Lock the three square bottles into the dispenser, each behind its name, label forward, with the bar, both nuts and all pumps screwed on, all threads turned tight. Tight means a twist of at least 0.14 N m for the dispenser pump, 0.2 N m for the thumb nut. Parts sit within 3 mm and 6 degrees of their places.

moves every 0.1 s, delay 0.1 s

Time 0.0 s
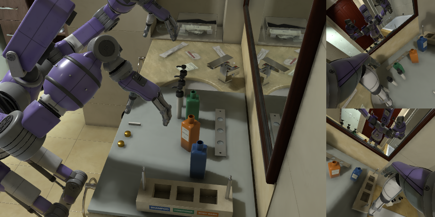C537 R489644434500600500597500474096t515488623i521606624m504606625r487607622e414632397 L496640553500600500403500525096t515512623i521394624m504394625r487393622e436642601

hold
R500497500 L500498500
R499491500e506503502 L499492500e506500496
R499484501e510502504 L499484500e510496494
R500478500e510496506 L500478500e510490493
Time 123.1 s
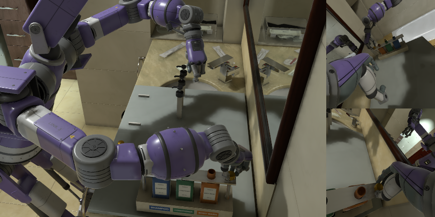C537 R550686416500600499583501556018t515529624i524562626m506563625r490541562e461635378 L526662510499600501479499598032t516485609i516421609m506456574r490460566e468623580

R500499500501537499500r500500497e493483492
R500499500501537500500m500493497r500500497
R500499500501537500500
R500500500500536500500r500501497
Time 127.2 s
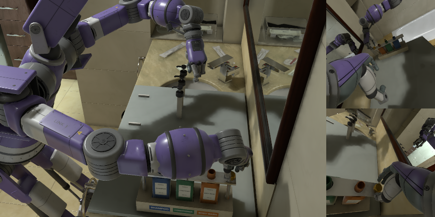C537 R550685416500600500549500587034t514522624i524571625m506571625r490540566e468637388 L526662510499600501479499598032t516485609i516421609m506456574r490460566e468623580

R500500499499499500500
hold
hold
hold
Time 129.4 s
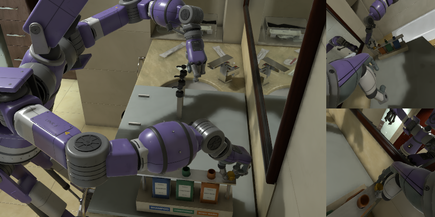C537 R550686416499600500598501522018t514529624i524563625m506562625r490540563e460630377 L526662510499600501479499598032t516485609i516421609m506456574r490460566e468623580

R500499501500537499500
R500499500500537500500r500500497e509490513
R500499500500537500500
R500499501500537500500r500501497
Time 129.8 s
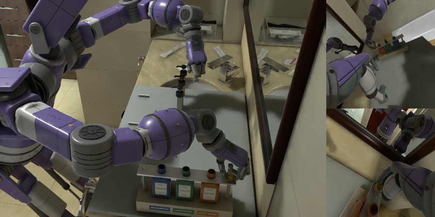C537 R550686416500600500595500469018t515529624i524563625m506562625r490540559e463626382 L526661510499600501479499598032t516485609i516421609m506456574r490460566e468623580

R500499501500537500500t501510497m500494498
R500499501500537500500t502512497m500493498e518499529
R500499501500537500500r500501499
R500499500500537500500
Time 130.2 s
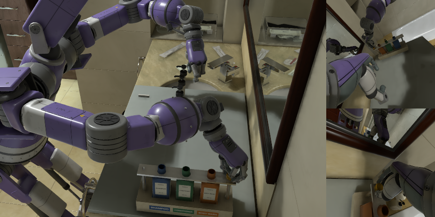C537 R550686416501600500566500425018t514529624i524562625m506562626r490541557e470626393 L526662510499600501479499598032t516485609i516421609m506456574r490460566e468623580

R500499501500535500500r499501499e515502535
R500499501500521501500
R500499501500508501500
hold
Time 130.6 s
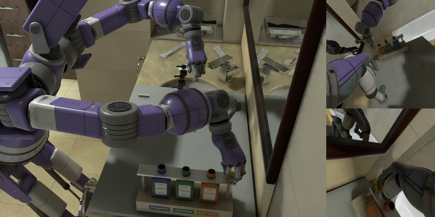C537 R550686416500600500538500408018t514529624i524562625m506562626r489542556e474627402 L526662510499600501479499598032t516485609i516421609m506456574r490460566e468623580

Rt502508498i499496499m500495498r500501500
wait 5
R500497501t501504499i500498499m500497499
R500496501500499500500t500499500i500499500m500499500
R500497501500492500500i500501500m500501500
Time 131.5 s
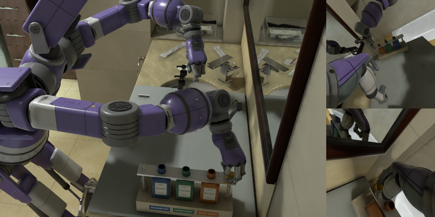C537 R550686416500600500538500408019t514529624i524563625m507563626r489543556e474627402 L526662510499600501479499598032t516485609i516421609m506456574r490460566e468623580

R500497500500483499500t500498500i500501500m500501499
R500498500500470500500t500498500i500502500m500502499
R500500500500458500500t500497500i500502500m500502499e482494463
R500501500501453500500t500495500i500506500m500508499r500498504
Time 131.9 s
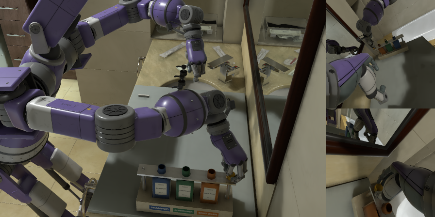C537 R550685416500600499566500425024t514526624i524565626m507565626r489543556e469625391 L526662510499600501479499598032t516485609i516421609m506456574r490460566e468623580

R499501500501452500500t501496500r500499505
R500500499501453500500m500505500r500499505
R500501499500453500500m500501500r501499505e483506477
R500501499500455500500r501499505
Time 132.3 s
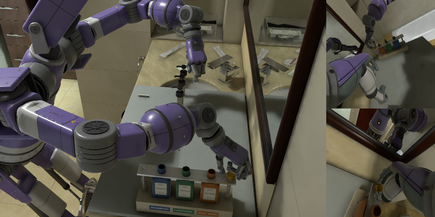C537 R550685416500600500599500485034t515522624i524571626m507572625r489542561e461627379 L526662510499600501479499598032t516485609i516421609m506456574r490460566e468623580

R500500499501457500500m500499500r500499504
R500500499501458500500
R501501499501458500500
R500501499500458501500
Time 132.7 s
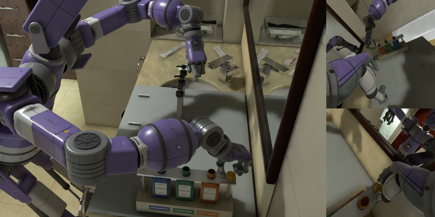C537 R550685416500600499589500546034t515522624i524571626m507572625r490541566e460633378 L526662510499600501479499598032t516485609i516421609m506456574r490460566e468623580

R500501500500456500500
R500501501501462500500
R500501501501478500500
hold
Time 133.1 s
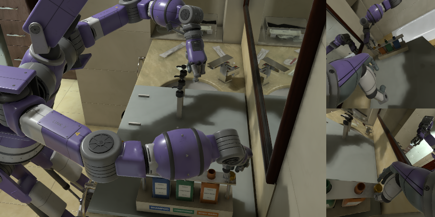C537 R550685416500600501550499586034t515522624i524571626m507571625r490540566e468637389 L526662510499600501479499598032t516485609i516421609m506456574r490460566e468623580

hold
R500500499499500500500
hold
hold
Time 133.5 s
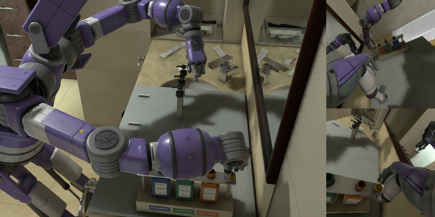C537 R550685416500600500548500588034t515522624i524571626m507571625r490540566e468637389 L526662510499600501479499598032t516485609i516421609m506456574r490460566e468623580

hold
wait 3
R500502499t500504500i500495500m500495500
R500503499i500494500
Rt500504500i500494500m500495500
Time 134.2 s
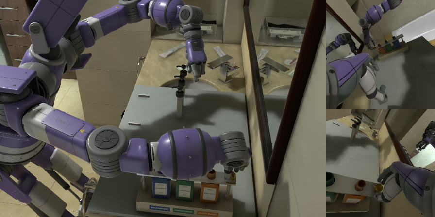C537 R550686416500600500548500588028t515525624i524567626m507568625r490540566e468637389 L526662510499600501479499598032t516485609i516421609m506456574r490460566e468623580

Rt500504500i500494500m500495500
Ri500494500m500495500
R500500500500501500500t500503501i500498500m500495500
R499500500500506500500t500501500i499497499m500499499
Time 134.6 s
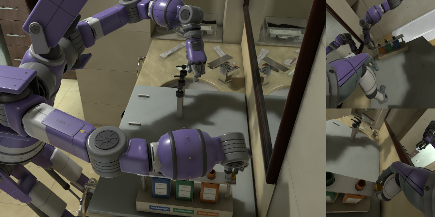C537 R550686416500600500549500587021t515527625i524563626m507563626r490540566e468638389 L526662510499600501479499598032t516485609i516421609m506456574r490460566e468623580

R499501499500513500500t500506498i499496498m499498498r500500499e490496483
R500501499500523500500t501511497i499493498m499496498r500500497
R500500499500531500500t501513496i499493498m499493498
R500499499500535499500i499493498r500500497
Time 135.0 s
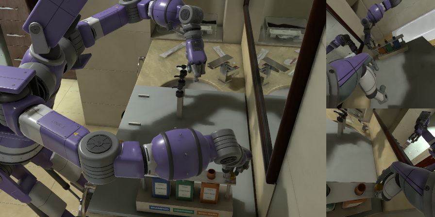C537 R550686416500600500573501568018t515529624i524562625m506563625r490541563e463635381 L526662510499600501479499598032t516485609i516421609m506456574r490460566e468623580

R500499499500536499500t502512497i498492498r500500497
R500499500500536499500e494481493
R500499500501537500500r500501497
R500499499501537500500
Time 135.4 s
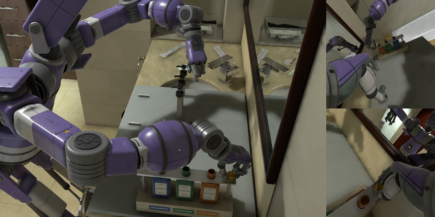C537 R550686416500600500597500522018t515529624i524562626m506563625r490541560e460628377 L526661510499600501479499598032t516485609i516421609m506456574r490460566e468623580

R500499499500537500500r500501497
R500499500500537500500e510489514
R500499500500537500500
R500499500500536500500t500512497r500501498
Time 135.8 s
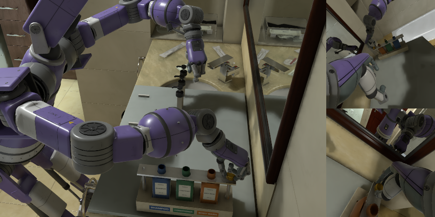C537 R550686416500600500595500469018t515529624i524562626m506562625r490542557e463625382 L526662510499600501479499598032t516485609i516421609m506456574r490460566e468623580

R500499500500536500500
R500499500500537500500
R499499500500537500500e517499531
R499499500500537500500
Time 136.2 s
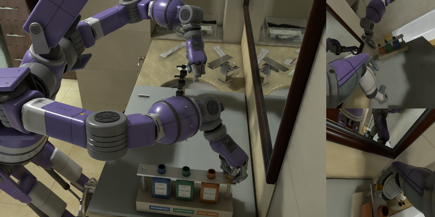C537 R550686416500600500565500424018t515529624i524561626m506562625r490543556e470625393 L526662510499600501479499598032t516485609i516421609m506456574r490460566e468623580

R499499500500533500500
R499499500500521500500
hold
hold
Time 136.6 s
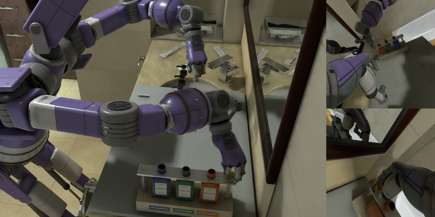C537 R550686416501600500538500407018t514529624i524561626m506562625r490543556e474627402 L526662510499600501479499598032t516485609i516421609m506456574r490460566e468623580

R500498500t501510497i499494498m500496498
R500497500500498500500t500503499i500498499m500499499
R500497500500492500500t500499500i500501500m500501500
R500497500500483500500t500499500i500501500m500501500
R500498500500469500500t500498500i500502500m500502500e487493471
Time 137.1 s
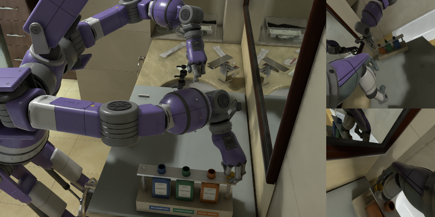C537 R550686416500600500545500411021t515527624i524563626m506563625r490543556e473626399 L526662510499600501479499598032t516485609i516421609m506456574r490460566e468623580

R499500500500458500500t500498500i500502500m500503500
R499501500500453500500t500495500i500507500m500506500r500499502e478496461
R499501500500451500500i500508500m500506500r500499505
R500501500500452500500t500497500r500499505
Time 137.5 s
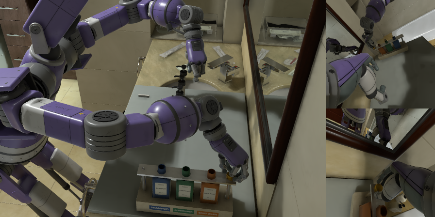C537 R550685416500600499587500451029t514524624i524567626m506568625r490542557e465624384 L526662510499600501479499598032t516485609i516421609m506456574r490460566e468623580

R500501500501452500500i500502499r500499506
R500500500501455500500r500499505e488508484
R500500499501458500500t501500500m501501500r500499504
R500500500501460500500
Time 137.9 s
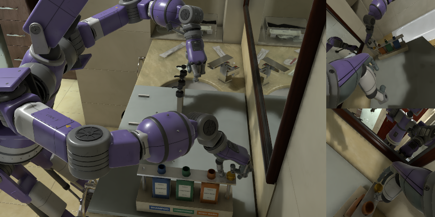C537 R550685416500600499598500517034t514522624i524571625m506571625r490541564e460628377 L526661510500600501479499598032t516485609i516421609m506456574r490460566e468623580

R500501500500461500500r500500502
R501500500500459500500
R501500500500457500500
R500501500500459500500
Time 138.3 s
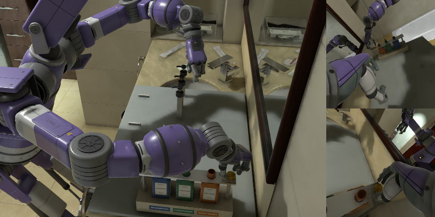C537 R550685415500600499572501569034t515522624i524571625m507572625r490540566e464635382 L526662510500600501479499598032t516485609i516421609m506456574r490460566e468623580

R500501501500475500500
hold
R499500499500499500500
hold
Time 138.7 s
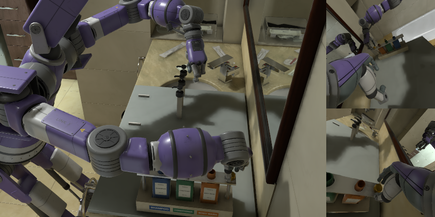C537 R550685416500600500548500588034t515522624i524571625m507572625r490540566e468637389 L526662510499600501479499598032t516485609i516421609m506456574r490460566e468623580

R500501500t500503500i500498500m500496500
R501502500t500505500i500496500m500495500
R500503500m500495500
Rt500504500i500496500m500495500
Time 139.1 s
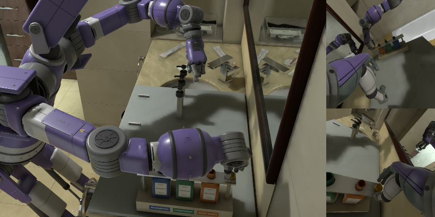C537 R550686416500600500548500588028t515525624i524568625m507568625r490540566e468637389 L526662510499600501479499598032t516485609i516421609m506456574r490460566e468623580

Rt500504500i500496500m500495500
Rm500495500
R500500500500501500500t500501500i500496500m500500499
R500500500500507500500t500499500i500496500m500500499
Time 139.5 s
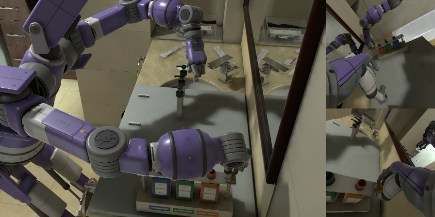C537 R550686416500600500548500588021t515528625i524564625m507564626r490540566e468637389 L526662510499600501479499598032t516485609i516421609m506456574r490460566e468623580

R500500499500514500500i500498501
R500500499500524500500t500507498i499500499m499496499r500500499
R500500499500532499500t501511498i499497499m499493499r500500497
R500500499500536499500t501515497i499494498m499492498
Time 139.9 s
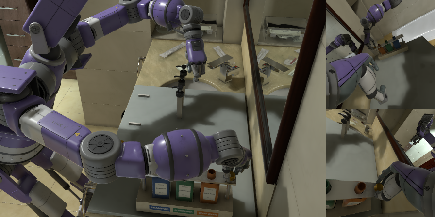C537 R550686416500600500569500572020t515528624i524564625m506564625r490541566e462636380 L526662510499600501479499598032t516485609i516421609m506456574r490460566e468623580

R500499500501537500500t502513497i499493498r500500497
R500499501501536500500i498491497m500493497r500500497
R500499501500536500500t502513496
R500499500500537500500r500500497e504486505
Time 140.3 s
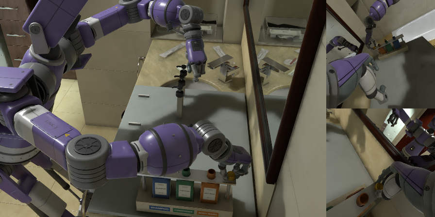C537 R550687416500600500596500527017t514530624i524563625m506562625r490541562e459631377 L526662510499600501479499598032t516485609i516421609m506456574r490460566e468623580

R500499500500537500500i499493498r500501497
R500499500500537499500
R501499500500536499500r500501497e512493517
R501499500500536500500
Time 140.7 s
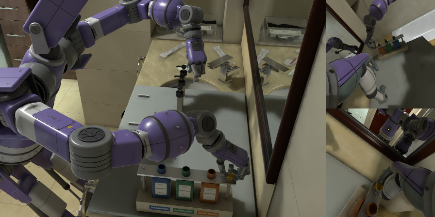C537 R549687416501600500597499474017t514530624i524563625m506562625r490542559e463627382 L526662510499600501479499598032t516485609i516421609m506456574r490460566e468623580

R501499500500537500500
R501499500500538500500r500501499
R501499500500537500500
R500499500500537500500e517502534
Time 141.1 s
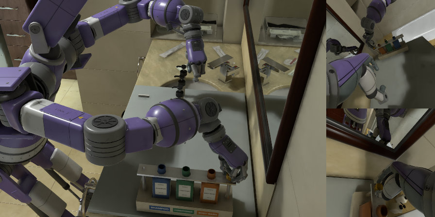C537 R550687416501600500570499428017t514529624i524563625m506561625r490542556e470628393 L526662510499600501479499598032t516485609i516421609m506456574r490460566e468623580

R500499500500533500500
R500499500500521501500
hold
hold
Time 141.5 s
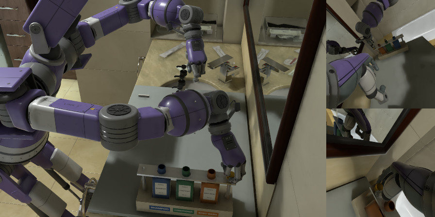C537 R550687416500600500538500408017t514529624i524562625m506561625r490543556e474629402 L526662510499600501479499598032t516485609i516421609m506456574r490460566e468623580

R500498500t503512497i499496499m500495498
R500497500t502506499i500498499m500498499
R500496500500499500500t499500500i500499500m500500499
R500497500500492500500t500499500i500501500m500501500
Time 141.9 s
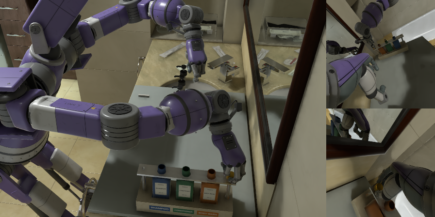C537 R549686416500600500538500408019t514529624i524563625m506562625r490543556e474628402 L526662510499600501479499598032t516485609i516421609m506456574r490460566e468623580

R501498500500483500500t500499500i500501500m500501500
R500499500500470500500t500499500i500502500m500502500e487494471
R500500500500458500500t500497500i500503500m500503500
R499501499501453500500t500494500i500506500m500508500r500499504e479498461
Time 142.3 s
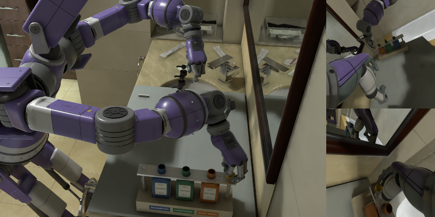C537 R550685416500600499565499424023t514526625i524565625m506564625r490543556e469627391 L526662510499600501479499598032t516485609i516421609m506456574r490460566e468623580

R499501500501452500500t501496500r500498506
R499501500500452500500i500504500r500497507
R499501500500452500500m500501500r500499505e483505477
R500500500501454500500r500500504
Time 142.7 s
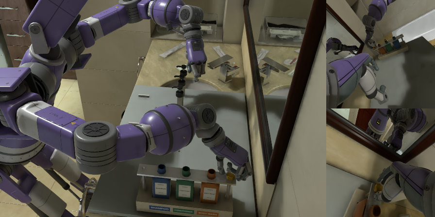C537 R550686416500600499599500484034t515522625i524571625m506572625r490540563e461628379 L526662510499600501479499598032t516485609i516421609m506456574r490460566e468623580

R500500499501456500500
R500501499501458500500
R501501500501458500500
R501501500500458500500
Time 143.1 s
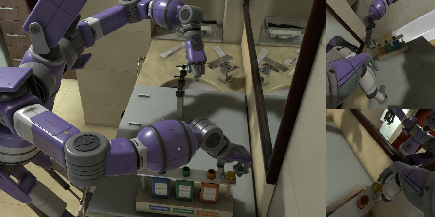C537 R550685415500600500589500546034t515522625i524571625m506571625r490541566e460633378 L526662510499600501479499598032t516485609i516421609m506456574r490460566e468623580

R500501500500456500500
R500501500500461500500
R500501501500478500500
hold
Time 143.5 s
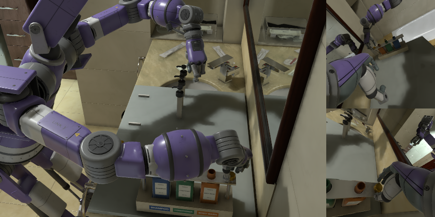C537 R550686416500600501550499587034t515522625i524571625m506571625r490541566e468638389 L526662510499600501479499598032t516485609i516421609m506456574r490460566e468623580

hold
hold
Rt500506500i500496500m500496500
R500501501i500495500m500495500
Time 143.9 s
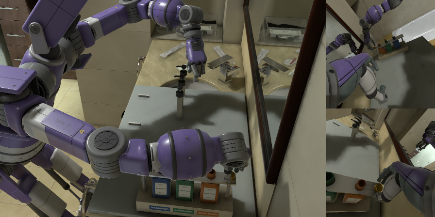C537 R550686416500600500548500588034t515522625i524571625m506571625r490541566e468638389 L526662510500600501479499598032t516485609i516421609m506456574r490460566e468623580

Rt500506500m500495500
R500501500t500505500i500495500m500495500
Rt501500500i500495500m500495500
R500501500500501500500t500499500i500495500m500495500
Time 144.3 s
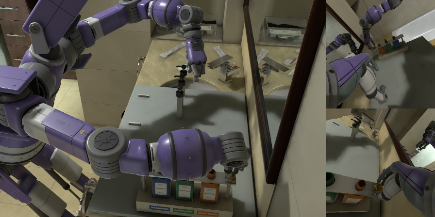C537 R550686416500600500548500588022t515528625i524565625m506565625r490541566e468638389 L526662510499600501479499598032t516485609i516421609m506456574r490460566e468623580

R500501500500506500500t500504499i499499500m500499500
R500501499500513500500t501511497i499499499m500498498r500500499e491496485
R500500499499523500500t502516496i499497499m500497498r500500497
R500499500500531500500t502516496i499494498m500494497
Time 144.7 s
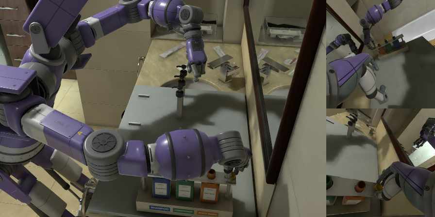C537 R550686416500600499560501580020t515529624i524564625m506564625r490541565e464636383 L526661510499600501479499598032t516485609i516421609m506456574r490460566e468623580

R500499501501535499500t502514497i499493498r500500497
R500499501501536499500r500500497
R500499501501536499500t502513496e495482493
R501499501501537500500r500501497
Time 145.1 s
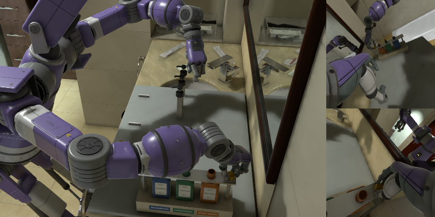C537 R549686416500600499591500541018t514530624i524564625m506564625r490541561e459630377 L526662510499600501479499598032t516485609i516421609m506456574r490460566e468623580

R501499501501537500500
R501499500500537500500r500501497
R501499500500537499500e511492514
R501499500500536499500
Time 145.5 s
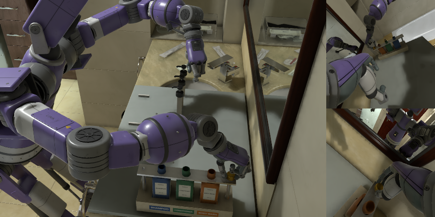C537 R549686416500600500599500489018t514530624i524563625m506564625r490542558e462626380 L526661510499600501479499598032t516485609i516421609m506456574r490460566e468623580

R501499500500538500500r500501498
R501499500500538500500e518497527
R501499500500538500500
R501499500500537500500
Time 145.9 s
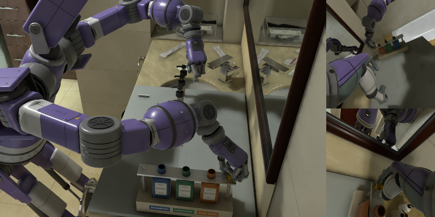C537 R550686416501600500580499440019t514530624i524563625m506563625r490543556e468625390 L526661510500600501479499598032t516485609i516421609m506456574r490460566e468623580

R500499500500537501500e518503535
R500499500499535501500
R500499500499523500500
hold
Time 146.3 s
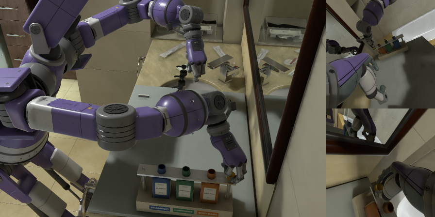C537 R550686416501600499541499409018t513530624i524563625m506564625r490543556e474627402 L526662510499600501479499598032t516485609i516421609m506456574r490460566e468623580

Rt505514496
hold
Rt503511498i499496499m500495499
R500497500t500504499i500499499m500498499
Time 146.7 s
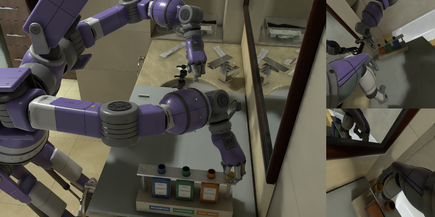C537 R550686416501600499539499408018t514530624i524563625m506563625r490543556e474627402 L526661510500600501479499598032t516485609i516421609m506456574r490460566e468623580

R500496499500499501500t499500500i500501500m500501500
R500497500500493501500t499499500i500501500m500502500
R500499500500484501500t500499500i500502500m500502500
R499501499501470501500t500498500i500503500m500503500e487493471
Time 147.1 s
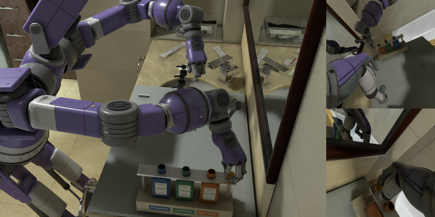C537 R550685416501600499545499411021t513528624i524564625m506565625r490543556e473626399 L526662510499600501479499598032t516485609i516421609m506456574r490460566e468623580

R499501499501459501500t500494500i500506500m500506500r500499502
R499500500500453500500t501495500i500506500r500499505
R499501500500451500500r500499505
R499500500501452500500r500499506e479503469
